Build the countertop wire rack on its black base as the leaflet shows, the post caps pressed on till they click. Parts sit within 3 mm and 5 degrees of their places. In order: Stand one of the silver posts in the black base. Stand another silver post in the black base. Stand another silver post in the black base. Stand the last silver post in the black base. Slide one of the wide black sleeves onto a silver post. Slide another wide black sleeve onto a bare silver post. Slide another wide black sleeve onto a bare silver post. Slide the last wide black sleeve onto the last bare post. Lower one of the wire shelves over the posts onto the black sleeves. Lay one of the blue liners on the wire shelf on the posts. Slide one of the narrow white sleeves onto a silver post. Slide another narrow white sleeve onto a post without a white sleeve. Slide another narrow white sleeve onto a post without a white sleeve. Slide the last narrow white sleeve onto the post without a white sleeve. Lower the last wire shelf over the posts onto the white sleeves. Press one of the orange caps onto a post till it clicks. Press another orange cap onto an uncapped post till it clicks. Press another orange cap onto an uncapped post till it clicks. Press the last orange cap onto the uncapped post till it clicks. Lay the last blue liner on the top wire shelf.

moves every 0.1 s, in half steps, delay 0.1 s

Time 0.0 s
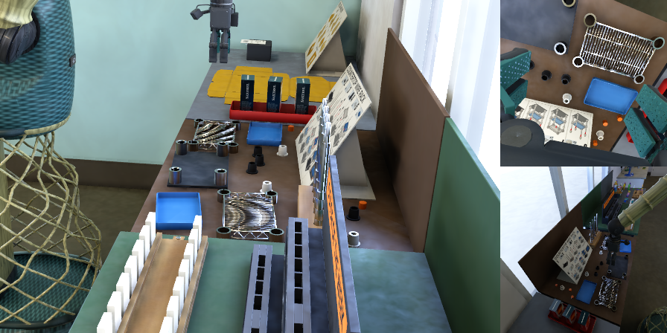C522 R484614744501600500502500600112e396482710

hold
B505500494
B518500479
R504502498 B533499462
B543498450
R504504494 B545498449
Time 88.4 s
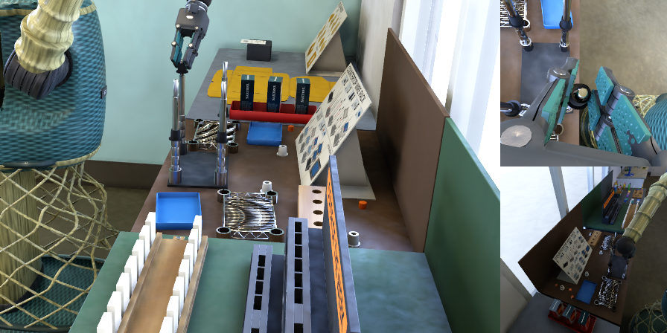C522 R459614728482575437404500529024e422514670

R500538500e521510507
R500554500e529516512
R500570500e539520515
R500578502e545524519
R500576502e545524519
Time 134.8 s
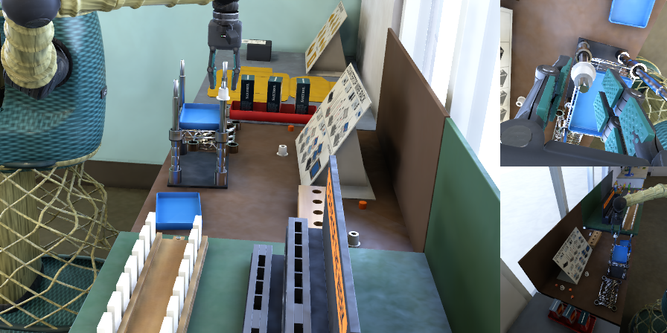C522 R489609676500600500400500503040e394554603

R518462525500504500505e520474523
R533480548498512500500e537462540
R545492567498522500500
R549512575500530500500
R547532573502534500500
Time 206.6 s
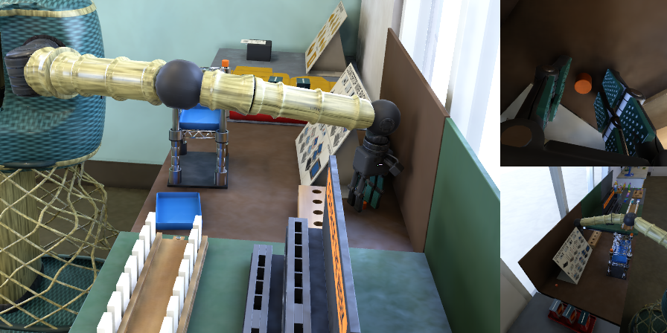C522 R581680652494599512412500453041e466606636

hold
hold
hold
hold
hold
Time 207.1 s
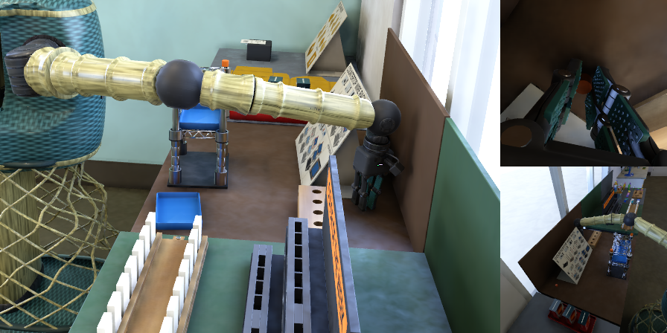C522 R581679652494599512412500452017e466606636

hold
hold
R498498502
hold
R500498502
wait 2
R498486500
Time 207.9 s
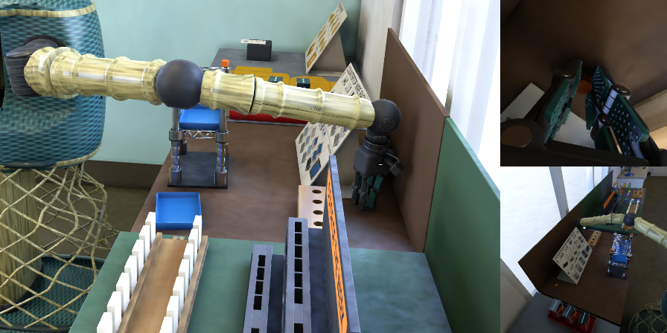C522 R581679652494599512412500452017e466605636

R492470499
R476454496e478476473
R459444491e461470457
R443434490e452462447
R433428495e442458444
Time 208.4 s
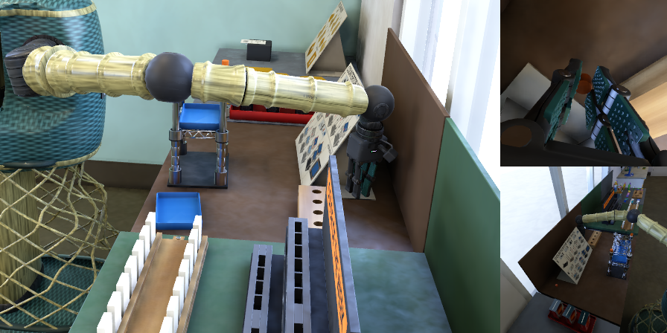C522 R573667650495599512412501453017e458598627

R430424503e442458448
R432422509e445460456
R435424515e449462463
R435424520e452464469
R434422527e454466473
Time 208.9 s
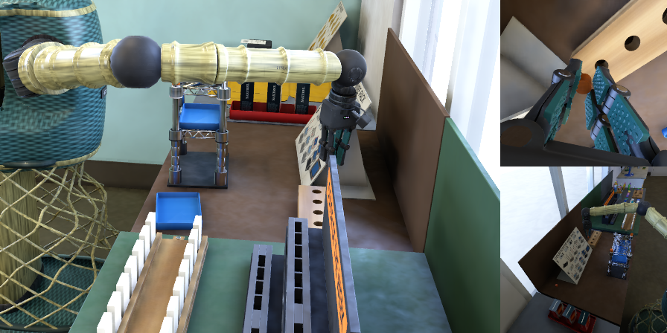C522 R555647653495599512412501453017e442587614

R434424531e458468477
R436426532e458470479
R434426533e461474481
R432428535e461474483
R432430537500500502500e463474485
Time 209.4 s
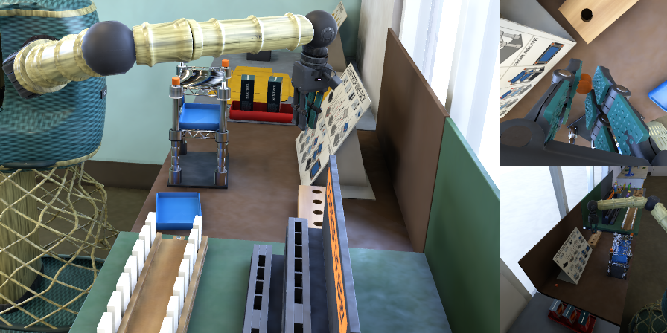C522 R537627661495599512412501453017e429579608

R431434539e465478486
R427436539e463480487
R424440537e463482487
R420444538500500502500e463484485
R419452540e463488485
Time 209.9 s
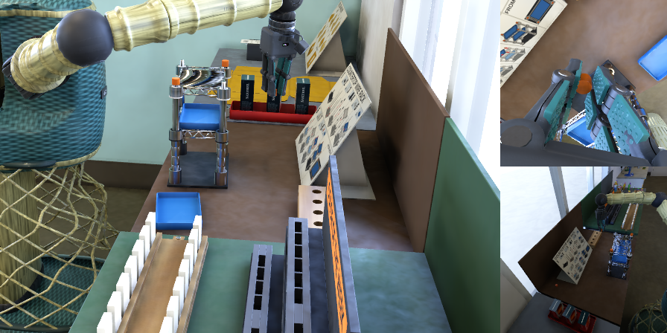C522 R516610671495599512412501453017e418574603

R414458538
R412464536
R412470534
R420480532
R434490525e473508486
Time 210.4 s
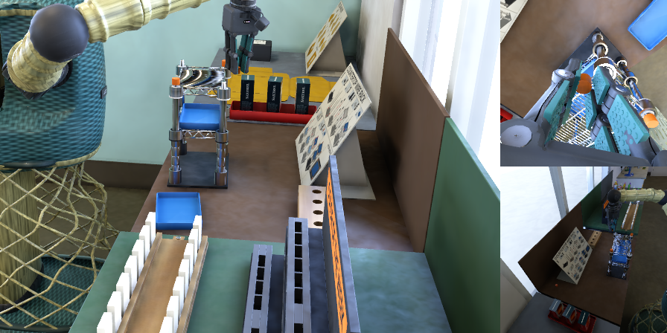C522 R493602680495599512412501453017e407572599

R455500515
R472506506
R488504503
hold
hold
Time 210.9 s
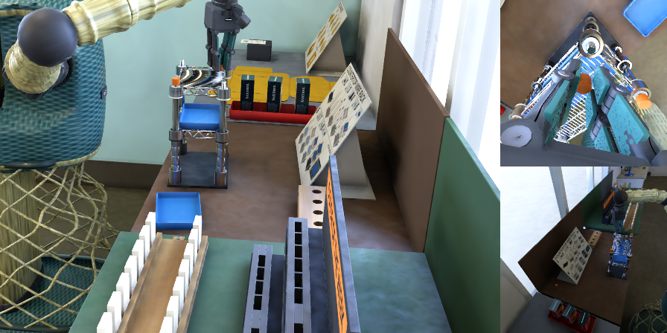C522 R486602682494599512412500453017e404573597

R500500502
R500500498
R507504487
R514508477
R516512471
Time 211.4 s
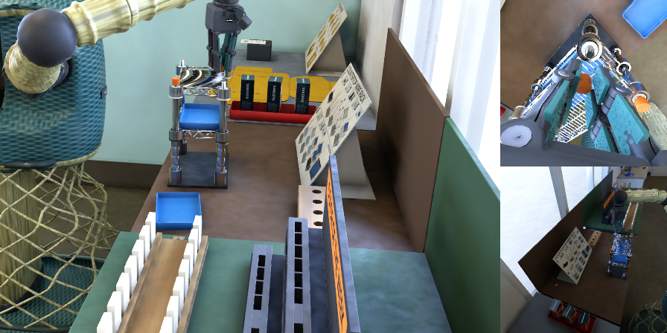C522 R487603680494599512412500453017e403574596

R514514473
R509514485
R504512498
R500512502
R500514502
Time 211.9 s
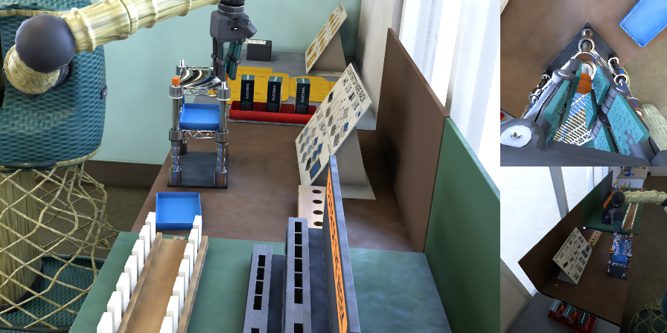C522 R490607675494599512412500453017e403577595

R500518500
R498522500
R498522502
R498520504
R500522502
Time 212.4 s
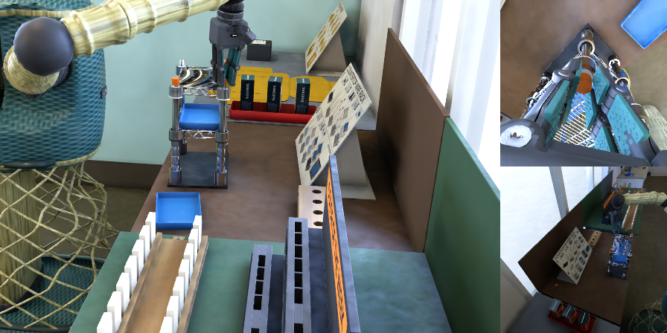C522 R489610676494599512412501453017e402578594

hold
hold
hold
R502508500
R502500500
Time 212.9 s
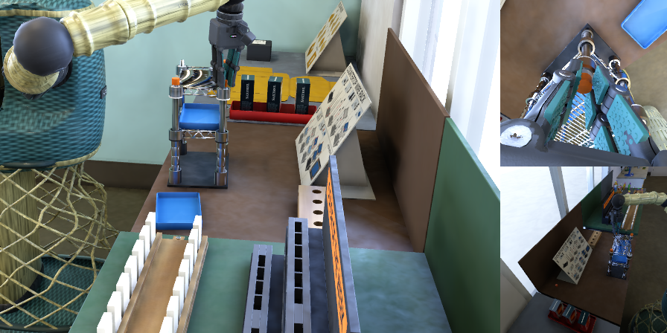C522 R490611675494599512412500453016e402578594

R502494500e504504500
R500488500
R498486502
R498490502
hold
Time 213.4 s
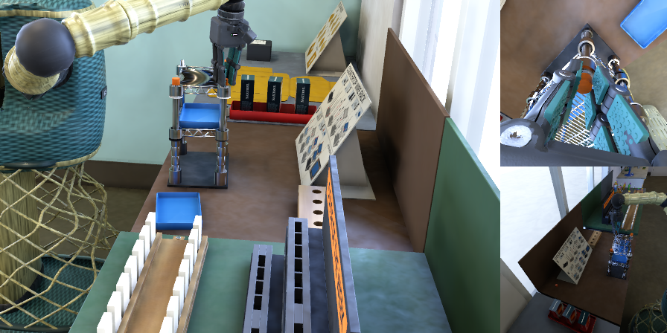C522 R490610675494599512412500453016e403578594

hold
R500500502
R498504502
hold
R500498500500500500518
hold
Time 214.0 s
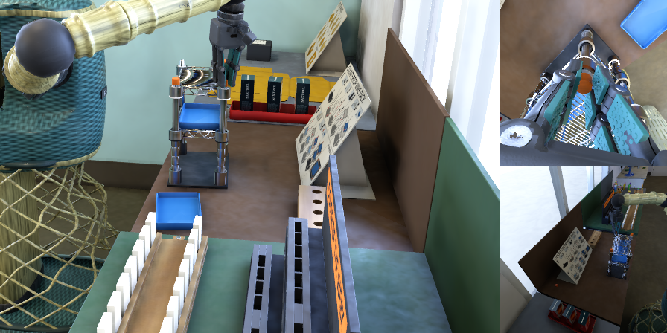C522 R490611675494599512412500453016e402578594

R500498502
hold
R500498502
R498484502
R498468502
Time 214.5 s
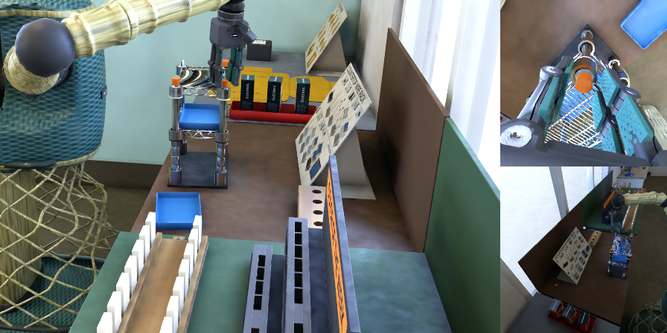C522 R490610675494599512412500453034e403578594

R502464506
R509470513500500500506
R524478530500502500500
R538482552500506500500
R551486571500516500500e559462544
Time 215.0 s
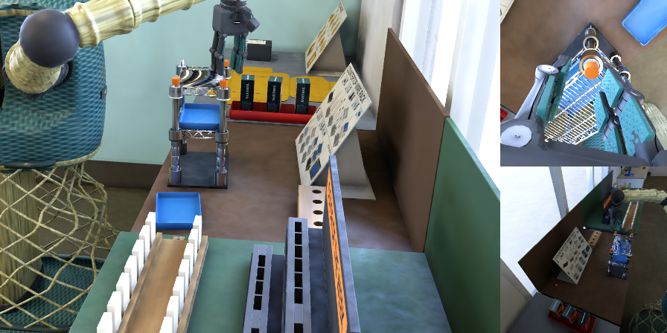C522 R493602680494599512411500454040e408571600

R560488580500524500500e566460552
R560494582502532500500e562460554
R558498580502536500500e556464552
R554500579502536500500e552468553
R554502581502536500500e550468555
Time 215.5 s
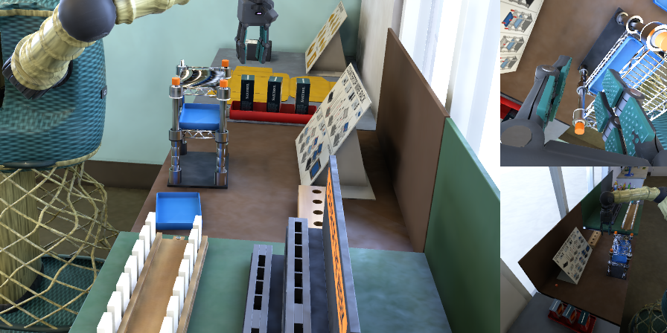C522 R509600701496599514402499479040e425560615

R554506581502538498500e548470557
R554510581502538498500e546472557
R552512579502538498500e546474559
R552514581502536498500e544476561
R550518581504536498500e542478563
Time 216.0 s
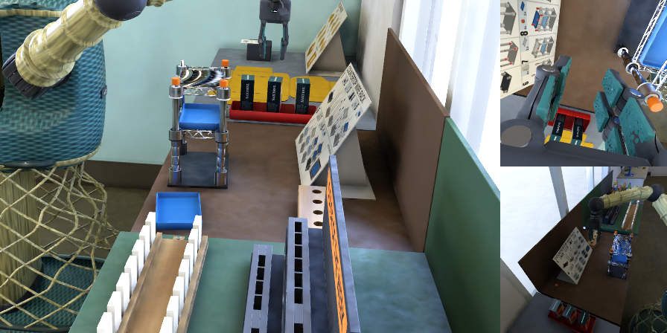C522 R524602723502599515401500514040e439552632

R548520581504538498500e541480565
R546524579502538498500e541482567
R548526579502538498500e541484571
R546528579502536498500e539486571
R545530577502536498500e539490573
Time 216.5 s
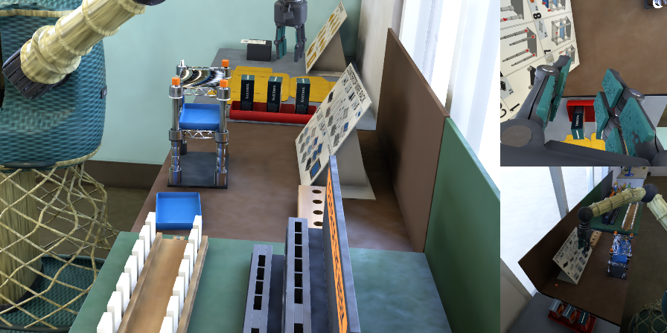C522 R536607743507598516410500544040e448548648

R545534575502538498500e537492576
R545538575502538498500e535494578
R545542573502536496500e534496580
R545542571502536496500e534502582
R545546569500538498500e532506582
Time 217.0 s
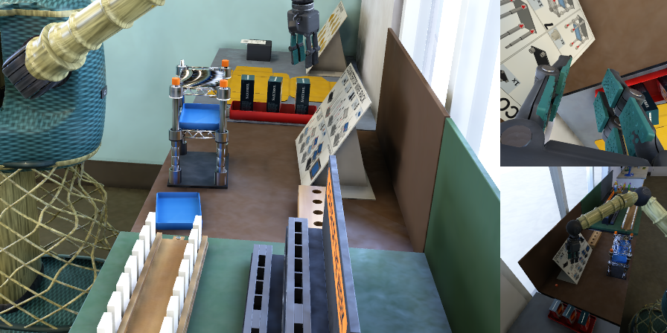C522 R550618766514598513433500574040e461547674

R547550567500538498500e532510584
R548556561502538496500e532516582
R550560555502536496500e530522580
R549566545500536496500e529528578
R551570539500538496500e529534574
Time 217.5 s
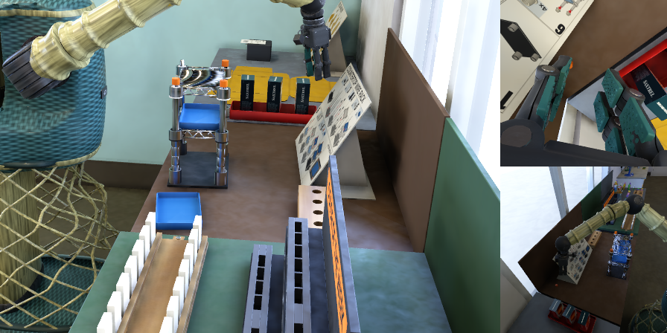C522 R561631781519598508459500591040e468551693

R552574526502538498500
R553576514502536498500
R554582502500534496500
R552586494500530496500e529556540
R545580487500520498500e526556522
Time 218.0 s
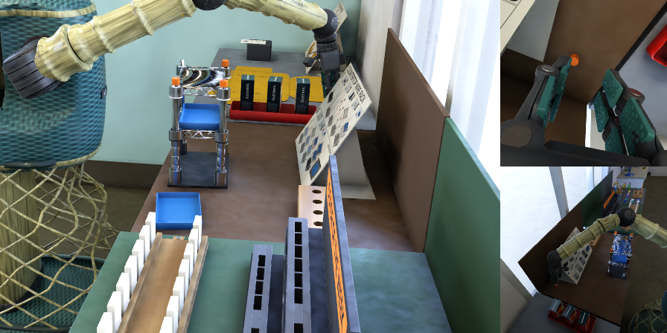C522 R577654788522598501495500600040e478566713

R537568479500512498500e521548513
R523548484e514534503
R511530491500502498500
R506514494
hold
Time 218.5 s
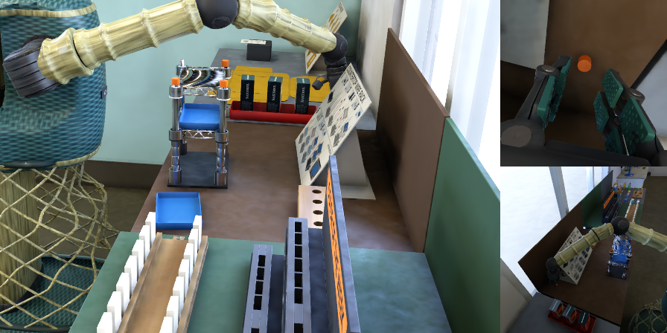C522 R584668785523597499503500600040e482574715

hold
hold
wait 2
R500500498
hold
hold
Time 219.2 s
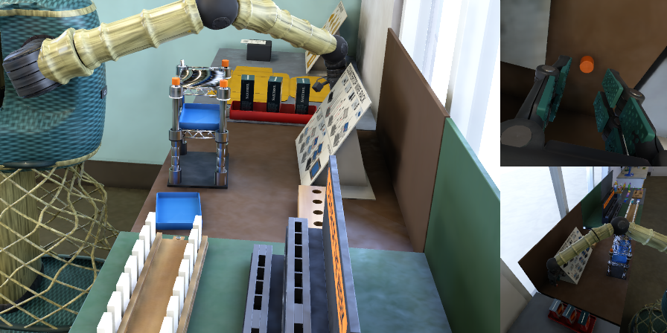C522 R584669784523597499503500600040e482574715

hold
R498514502
R496528502
R498536502
R500536502
R498530502
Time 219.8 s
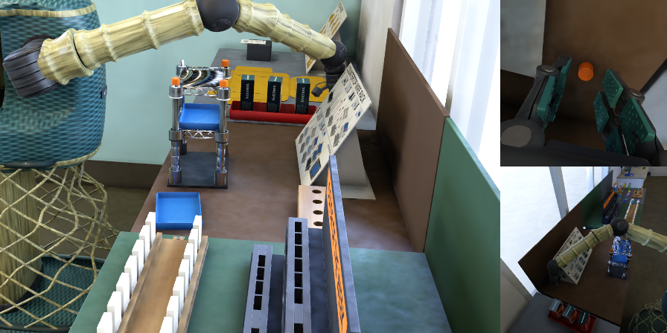C522 R584675785523597499503500600040e483577716

R498520502
R500508500
R500502500
R500500500500500500460
hold
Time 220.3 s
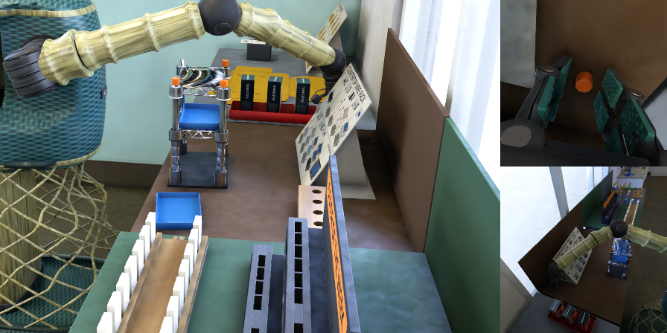C522 R584679785523597499503500600040e483578716

hold
hold
hold
hold
hold
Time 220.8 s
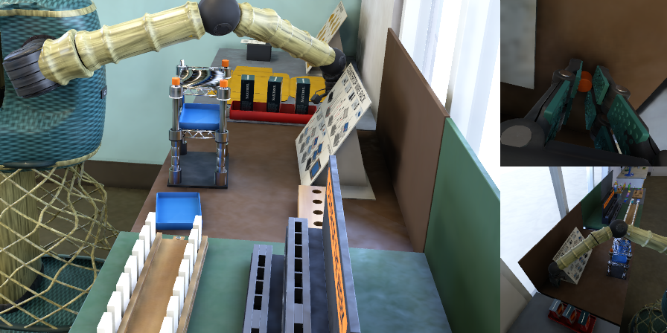C522 R584679785523597499503500600016e483578716

hold
R498486500
R492474503e495486492
R474462506e489468487
R454456507e481448485
